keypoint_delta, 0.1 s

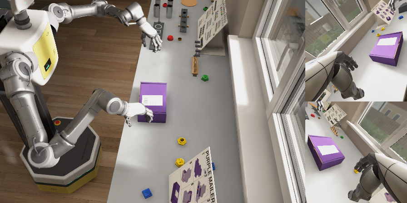R -47 1071 845, 8 100 3, 91 -9 41, 69, tips 12 9 134, 25 94 135, 6 94 136, -11 94 131. L 6 1073 1404, 7 100 -5, -81 9 58, 69, tips 12 -9 134, 25 -94 136, 7 -94 135, -11 -94 131. Base. Camera 2056, 1 74 67, 100 -2 0

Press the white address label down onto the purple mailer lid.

R500500502495501498503500501t500500500i500500500m500500500r500500500 L500500500497501502504500497t500501500i500500500m500500500r500500500 B500500500
